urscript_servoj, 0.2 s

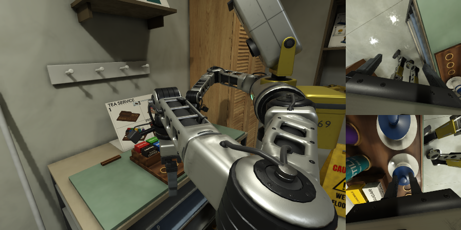R joints 101 39 -110 121 -89 75 11, 354 -123 114, 0 0 -100, -94 35 0, 28. L joints 84 78 -73 130 96 -99 79, 321 294 198, 0 0 -100, 44 -90 0, 110. Torso joints 455. Base. Camera 169 664 501, 33 -89 -31, -94 -33 -4
servoj([1.7605, 0.6787, -1.9136, 2.1145, -1.5550, 1.3045, 0.1927]) # right
rq_move(189) # right
servoj([1.4724, 1.3544, -1.2731, 2.2706, 1.6839, -1.7337, 1.3818]) # left
rq_move(1) # left
set_torso([0.455])
set_base([0.000, 0.000, 0.0000])

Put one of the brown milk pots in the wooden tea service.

servoj([1.7864, 0.6883, -1.8912, 2.1197, -1.5191, 1.3294, 0.1828]) # right
servoj([1.4725, 1.3549, -1.2730, 2.2715, 1.6839, -1.7335, 1.3820]) # left
rq_move(0) # left
set_base([0.000, 0.000, -0.0001])
